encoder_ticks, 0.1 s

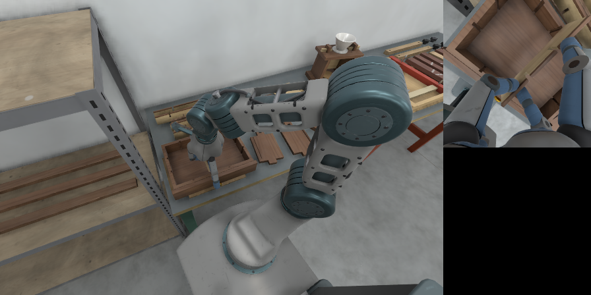R joints 86 -125 -3 127 13 46 126, 356 -14 974, 22 -3 -98, -14 -99 0, 0, tips 0 -8 156, 98 0 156, 0 9 157, -109 0 151. Torso joints 585. Base. Head -30 54. Camera 3 126 1547, 51 -29 -81, -50 -86 0
3030,631,2017,3494,2197,2572,3481,0,0,-8,156,98,0,156,0,9,157,-109,0,151,585,0,0,2048,1705,2663

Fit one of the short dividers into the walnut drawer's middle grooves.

3029,632,2020,3493,2195,2570,3480,0,0,20,135,97,0,156,0,-32,120,-109,0,150,585,0,0,2048,1705,2663
